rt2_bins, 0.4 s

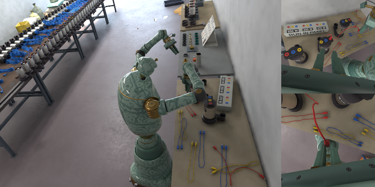R 400 -2 316, -9 -2 -100, 19 -98 0, 12. L 450 338 478, 37 -59 -72, -84 -54 1, 19. Base. Camera -113 -1324 1428, 8 79 -61, 96 -23 -17

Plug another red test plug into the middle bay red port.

0 128 128 128 128 128 128 255 128 128 128 128 128 128 210 139 155 128
